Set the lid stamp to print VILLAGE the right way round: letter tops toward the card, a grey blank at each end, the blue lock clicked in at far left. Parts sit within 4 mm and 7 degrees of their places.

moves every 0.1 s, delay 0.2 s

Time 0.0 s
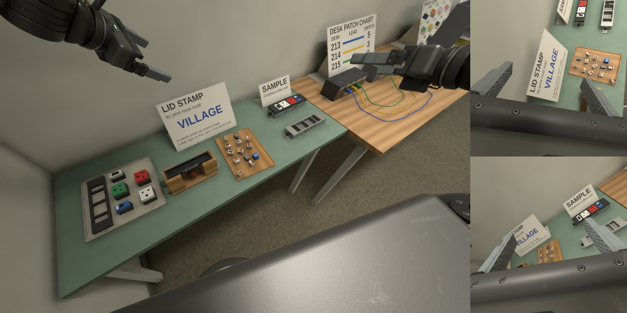C554 R578553356454536581587537533110e651526252 L451557368540567562555537425110e379529288

hold
R500499500 L500498500
R500495500e500495500 L500495500e500495500
R500490500e500489500 L500490500e500490500
R500484499e500484500 L500485500e500485500
R500480499e500481500 L499481499e500481500
R500476500e500478500 L500476499e500477500
R500472500e499475500 L500472500e501474500
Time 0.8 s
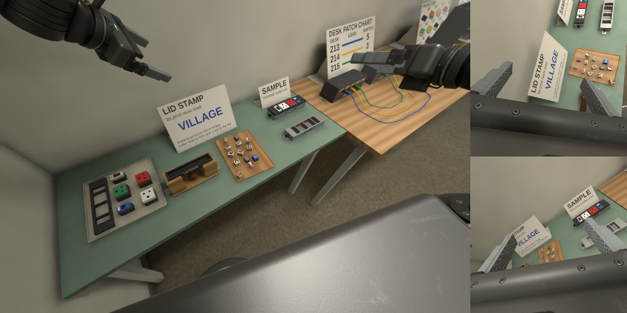C554 R578553356455536581587537532110e651525252 L451557368540567562555537425110e379529288

R500473500e499475500 L500472500e501474500
R500476500e500477500 L500476500e500476500
R499477500e500477500 L500477500e500477500
R499478500e500478500 L500479500e500479500
R500480500e500479500 L500480500e500480500
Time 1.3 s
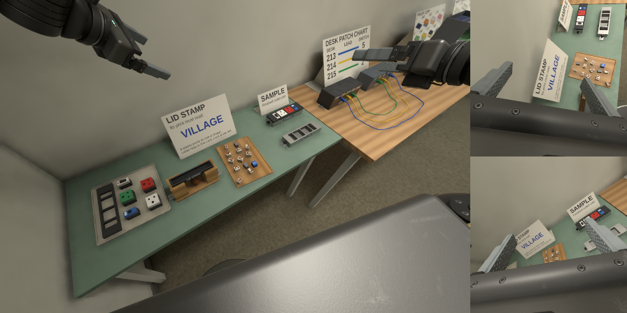C554 R578551356455536581587537532110e651525252 L451555368540567562555537425110e380528288

R500479500e500479500 L500479499e500479500
R500479500e500479500 L500479500e500479500
R500479499e500480500 L500479500e500479500
R500478499e500479500 L500478500e500479500
R499478500e500478500 L500477499e500478500
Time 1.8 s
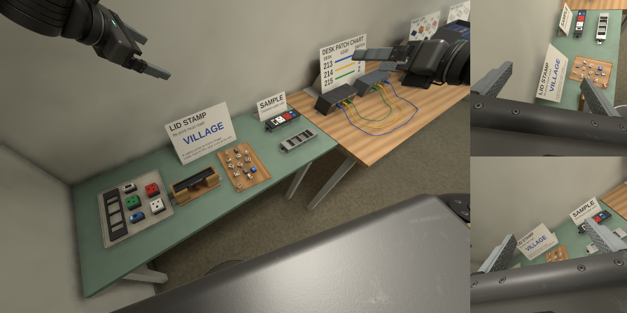C554 R578551356455536581587537532110e651525252 L451555368540567562555537425110e380528288

R499478500e500478500 L500478500e500478500
R500480500e500480500 L500481500e499480500
R500479500e500480500 L500480500e499480500
R500479500e500479500 L500479500e500479500
R500479500e500479500 L499479500e500479500
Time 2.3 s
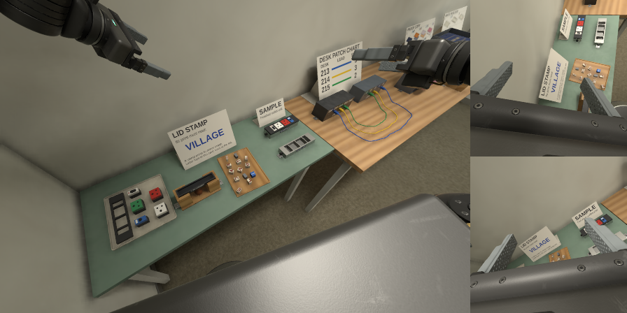C554 R578551356455536581587537532110e651525252 L451555368540567562555537425110e380528288

R500480500e500480500 L500480499e500480500
R500480500e500481500 L500480499e500481500
R500480500e500480500 L500480500e500480500
R500480499e500480500 L500480500e500480500
R500480499e500480500 L500480500e499480500
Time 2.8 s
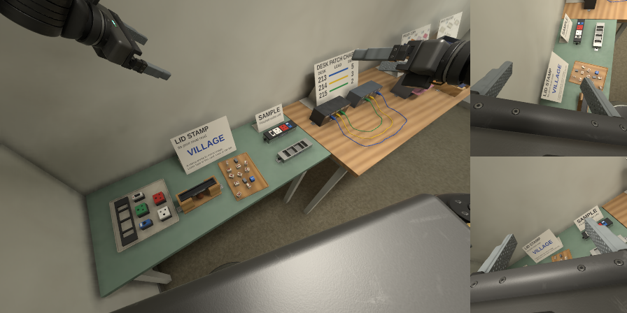C554 R578551356454536581587537533110e651525252 L451555368540567562555537425110e380528288

R500482500e501480501 L500482500e499481500
R499486500e501482501 L499486500e498484500
R499491500e500489501 L499492500e499490500
hold
hold
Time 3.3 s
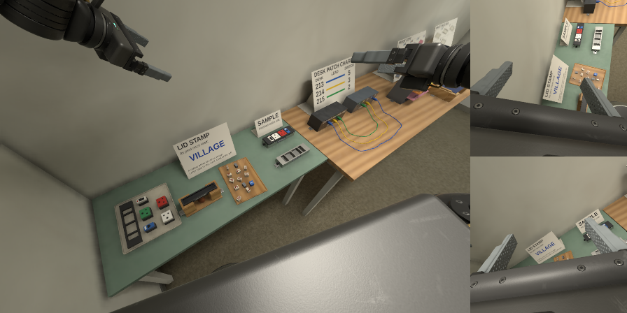C554 R578553356454536581587537533110e651525252 L451556368540567562555537425110e379529288

hold
hold
hold
B500500497
B501500490
B501500479
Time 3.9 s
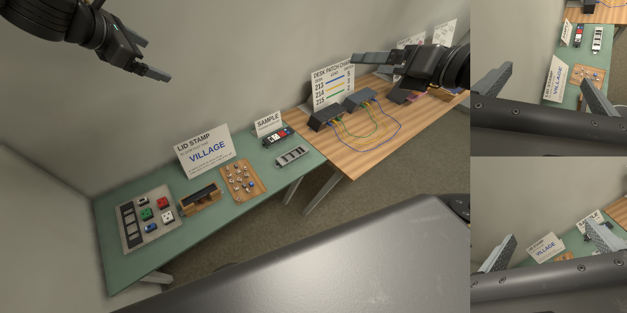C554 R578553356454536581587537533110e651525252 L451557368540567562555537425110e379529288

R502500500 L502499500 B501500469
L503499500 B502500459
B503500451
R502500499 B503500443
L501500501 B503500436
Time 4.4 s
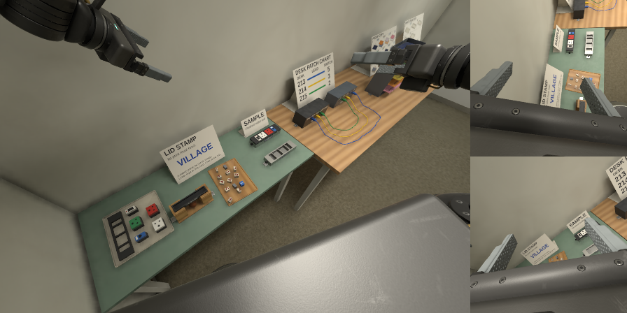C554 R578553356455536581587537532110e651525255 L452556368540567562555537425110e378529286

B504500430
B504500426
B504500421
B504500421
B504500420
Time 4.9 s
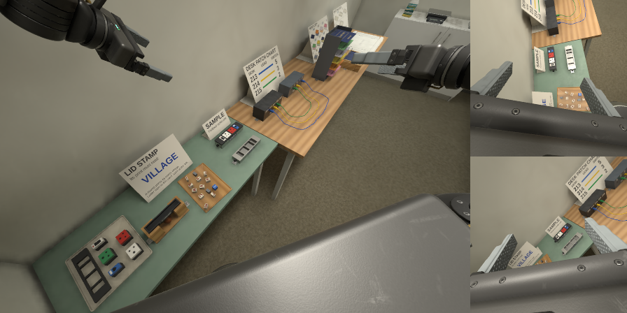C554 R578553355455536581587537532110e651525255 L452557368540567562555537425110e378529284

R500499499 B504500420
B504500421
B504500425
B504500431
B503500437
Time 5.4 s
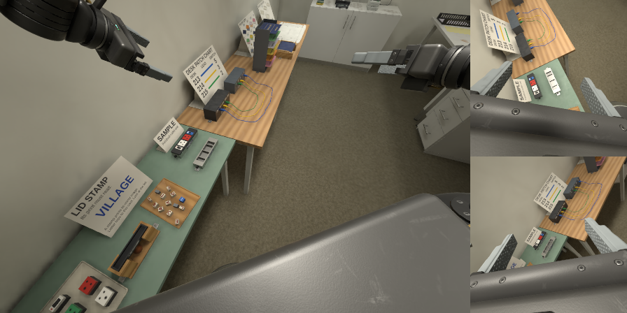C554 R579553355454536581587537532110e650525255 L452557368540567562555537425110e378529285

B503500443
B503500451
B502500460
R498500500 L498500499 B501500469
R498500500 B501500480
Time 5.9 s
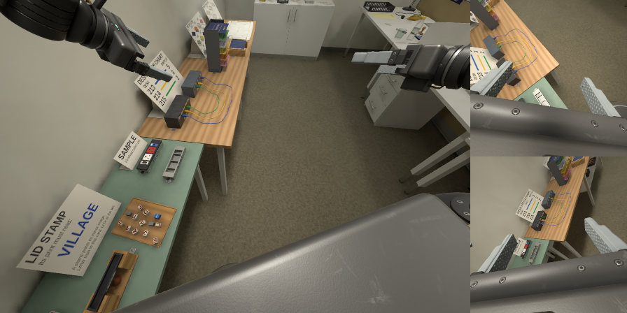C554 R578553355454536581587537533110e651525253 L452556368540567562555537425110e379529286

B501500491
R497499501 L497500500
hold
R499500500
hold
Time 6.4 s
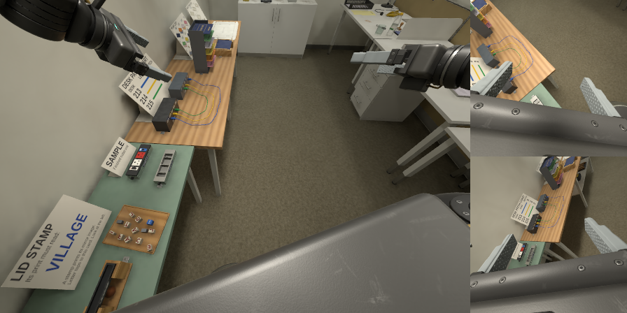C554 R578553356454536581587537533110e651525252 L451556368540567562555537425110e379529288

hold
hold
hold
hold
L499501500
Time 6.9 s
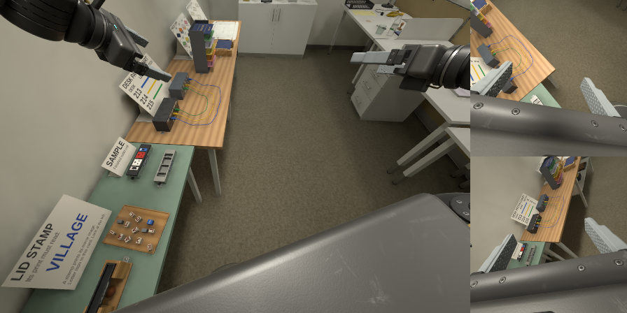C554 R578553356454536581587537533110e651525252 L451556368540567562555537425110e379529288

L497508499500499501500
L493524498499498505500
L487546495498497509500e495511499
L481567490497496512500e492514497
L474585481496496514500e489522496
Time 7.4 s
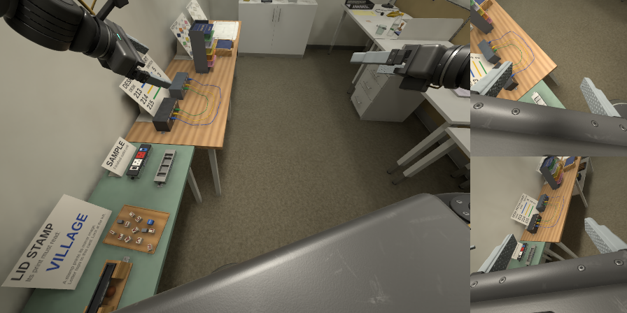C554 R578553356454536581587537533110e651525252 L449563368536569562554539425110e379531288

L471595469495497516500e488526495
L468603455493498516500e487527493
L468603441492500516500e487530492
L469595429492501514500e485530490
L472587419491502512500e487528488
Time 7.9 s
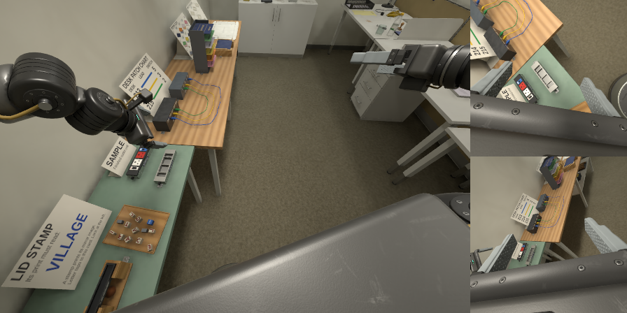C554 R578553356454536581587537533110e651525252 L435610352513581557547546425110e374542286

L475572417491502509500e488525487
L480556422491503507500e490522488
L485541433492502505500e493517492
L489528447493501503500e495512493
L494516465495501502500e497508496
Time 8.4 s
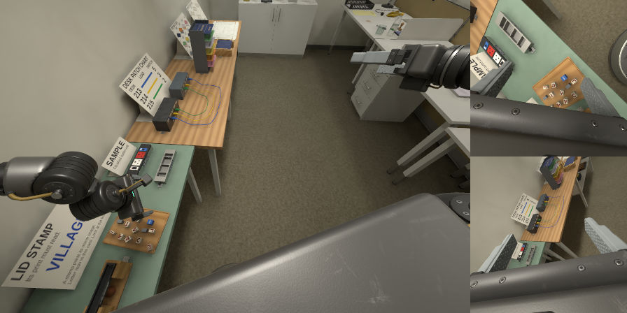C554 R578553356454536581587537533110e652526252 L422648313500589545536542417110e367556280

L498506485e499503499
Le500502500
L500501500
L500500500
hold
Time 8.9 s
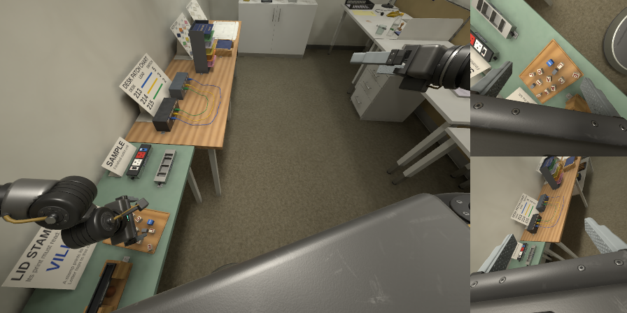C554 R578553356454536581587537533110e651525252 L420654301498592540534538414110e365561277

L499499500500500500460
L498499501500499500460
L496500502501498500460
L490502503501495500460
L481505505502491501460
L472510509504486501460e491503489
